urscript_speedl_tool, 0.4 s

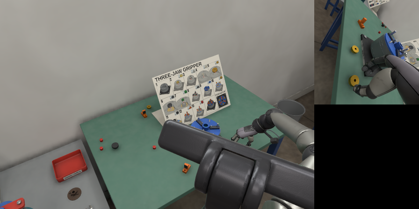R 342 825 671, 0 100 -1, -99 0 17, 34, tips 12 16 104, 20 63 105, 6 63 105, -8 34 55. Base. Camera 1721, -3 64 77, 100 5 0

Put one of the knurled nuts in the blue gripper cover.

speedl(in_tool([0.004, 0.000, 0.047, 0.01, -0.01, 0.00]), a=5)
rq_move(148)
set_thumb([0.000, 0.000, 0.000])
set_index([0.000, 0.000, 0.000])
set_middle([0.000, 0.000, 0.000])
set_ring([0.000, 0.000, 0.000])
set_base([0.000, 0.000, 0.000])
